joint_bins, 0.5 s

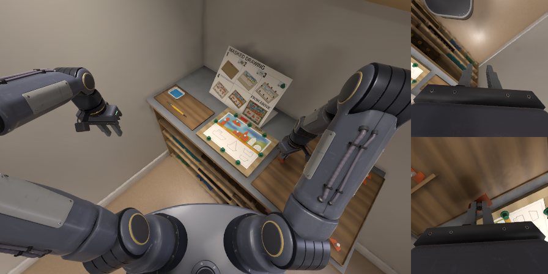R joints 2 37 -30 108 -1 29 -44, 404 -366 72, 0 0 -100, -32 95 0, 11. L joints 21 9 11 103 -24 66 0, 397 337 272, 0 1 -100, -1 100 1, 30. Torso joints 566. Base. Head 0 56. Camera 44 0 768, 56 0 -83, 0 -100 0

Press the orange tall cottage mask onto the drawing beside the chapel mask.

85 166 125 86 149 152 173 0 128 128 128 128 128 128 128 70 129 128 128 128 128 128
